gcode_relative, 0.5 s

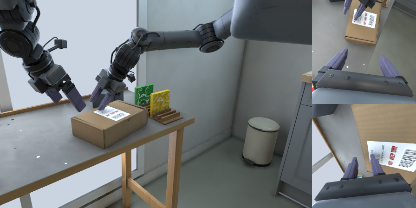R 574 0 98, 48 26 -84, -87 0 -50, 38. L 497 179 173, 0 -50 -87, -100 1 0, 94. Base. Camera -47 564 410, 51 -78 -36, -83 -55 3

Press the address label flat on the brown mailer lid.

T1 G91 G1 X-1.8 Y-5.2 Z26.6 A-0.2 B-0.4 C0.1 S70.1
